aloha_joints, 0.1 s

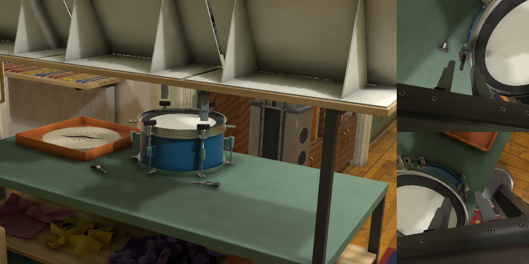R joints 106 15 -111 123 -68 4 65, 416 -113 1005, 0 0 -100, -76 -65 0, 46. L joints 108 16 -121 95 -63 15 -58, 547 153 1005, 0 0 -100, -72 -70 0, 30. Torso joints 799. Base. Camera 1733 1101 1386, -75 -61 -27, -64 77 3
[1.877, 0.278, -2.104, 1.654, -1.107, 0.256, -1.013, 0.27, 1.847, 0.263, -1.937, 2.143, -1.186, 0.068, 1.140, 0.42, 0.799, 0.000, 0.000, 0.000]

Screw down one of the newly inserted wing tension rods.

[1.851, 0.274, -2.112, 1.640, -1.095, 0.238, -1.020, 0.27, 1.818, 0.259, -1.951, 2.128, -1.182, 0.039, 1.127, 0.42, 0.799, 0.000, 0.000, 0.000]
